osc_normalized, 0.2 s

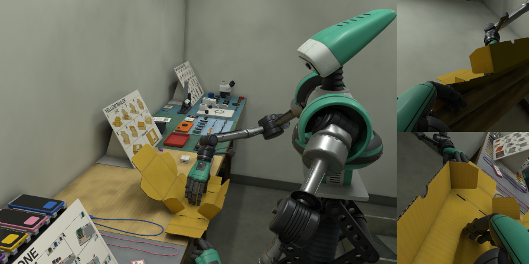R 433 -23 816, 2 3 -100, 7 100 3, 95, tips 15 -8 124, 21 101 125, 4 102 125, -12 102 122, -28 101 104. L 372 247 745, 57 -67 -48, -30 37 -88, 69, tips 15 -5 125, 23 -89 126, 6 -89 126, -10 -40 66, -21 -39 60. Base. Camera 205 1251 1540, 18 -92 -33, -97 -22 6

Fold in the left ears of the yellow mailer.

[0.000, 0.000, 0.000, 0.000, 0.000, 0.000, -0.66, 0.000, 0.000, 0.000, 0.000, 0.000, 0.000, 0.000, 0.000, 0.000, 0.000, 0.000, 0.000, 0.000, 0.000, 0.000, 0.001, -0.001, 0.172, 0.026, 0.030, -0.017, -0.44, 0.000, 0.000, 0.000, 0.000, 0.000, 0.000, 0.000, 0.000, 0.000, 0.000, 0.000, 0.000, 0.000, 0.000, 0.000, 0.000, 0.000, 0.000]
